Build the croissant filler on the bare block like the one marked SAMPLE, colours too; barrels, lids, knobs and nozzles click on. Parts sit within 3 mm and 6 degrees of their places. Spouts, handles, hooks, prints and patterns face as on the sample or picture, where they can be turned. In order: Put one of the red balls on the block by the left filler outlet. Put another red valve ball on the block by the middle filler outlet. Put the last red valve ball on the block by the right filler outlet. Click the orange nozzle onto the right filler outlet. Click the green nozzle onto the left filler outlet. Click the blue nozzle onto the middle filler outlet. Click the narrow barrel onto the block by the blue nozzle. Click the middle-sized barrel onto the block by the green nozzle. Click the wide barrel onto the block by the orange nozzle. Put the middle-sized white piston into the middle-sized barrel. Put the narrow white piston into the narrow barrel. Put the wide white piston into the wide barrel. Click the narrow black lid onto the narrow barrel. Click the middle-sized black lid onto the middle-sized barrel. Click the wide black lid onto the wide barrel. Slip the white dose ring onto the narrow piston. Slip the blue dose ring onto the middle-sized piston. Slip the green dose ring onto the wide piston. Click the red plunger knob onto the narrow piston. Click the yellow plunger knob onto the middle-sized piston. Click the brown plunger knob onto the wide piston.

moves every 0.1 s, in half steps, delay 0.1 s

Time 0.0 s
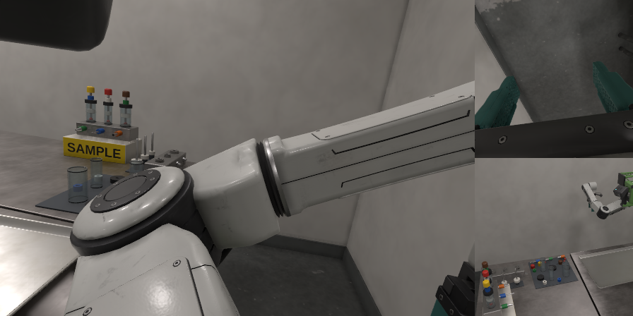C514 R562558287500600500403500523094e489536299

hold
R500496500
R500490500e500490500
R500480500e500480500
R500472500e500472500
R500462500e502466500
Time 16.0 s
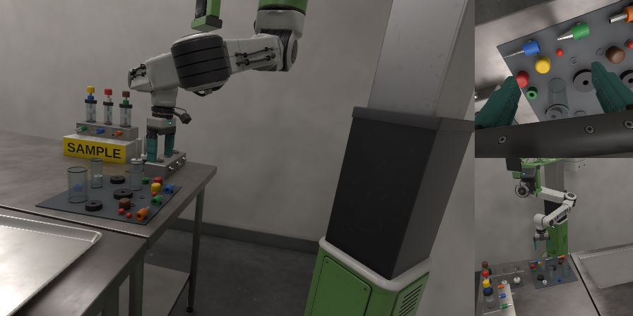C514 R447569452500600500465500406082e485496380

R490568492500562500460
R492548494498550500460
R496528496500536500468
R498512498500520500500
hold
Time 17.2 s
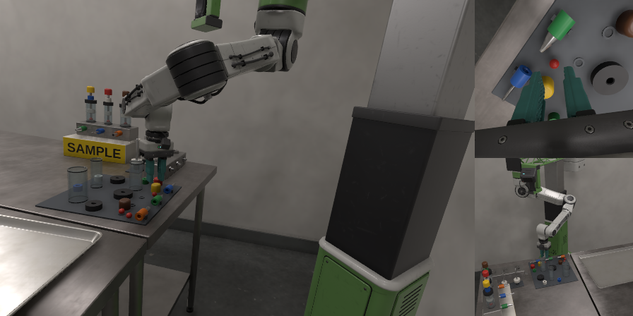C514 R444584450500600500427500431027e482498382

R500548500e500524508
R500556500
R502546500
R502528500
R500512500
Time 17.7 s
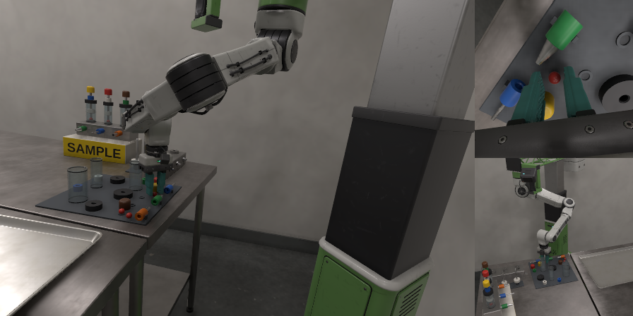C514 R445595450500600500427500431027e482504385

hold
hold
hold
R500500498500500500482
hold
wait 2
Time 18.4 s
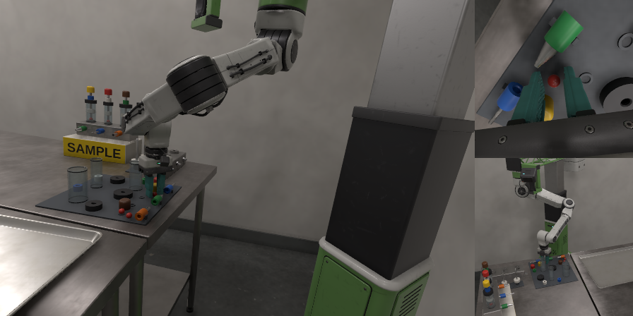C514 R445596450500600500427500431027e483504385

hold
hold
hold
hold
R500490502500500500494
R500476502
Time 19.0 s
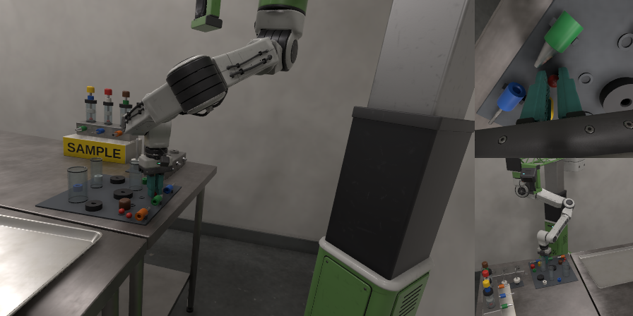C514 R445596450500600500427500431014e482504385

R500454500
R500428500500498500500
R498412516500496500500
R491412538500494500500
R487426560500492500500
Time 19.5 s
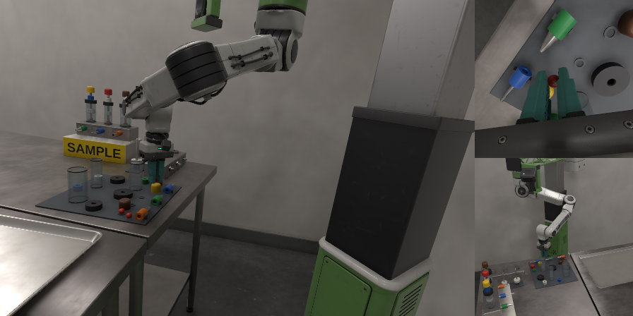C514 R444579453500600500429500430014e480495383

R482442578500488500500e435490543
R478456592500488500500e425500558
R476466597500488500500e422502568
R478472600502488500500e426502574
R478476600502490500500e432506581
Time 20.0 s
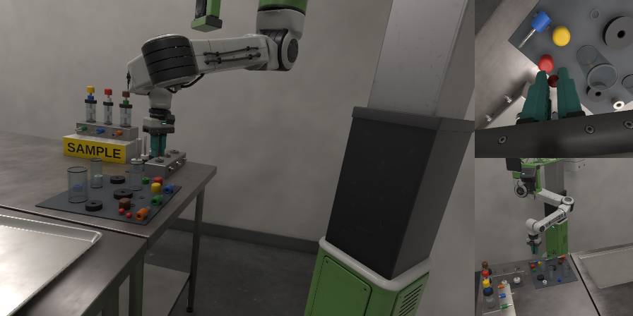C514 R439566475500600500437500423014e461494399

R478480600500490500500e436508585
R478480600500488502500e442506589
R480482590500488502500e452502581
R482486576500490500500e462500571
R487490556502492500500
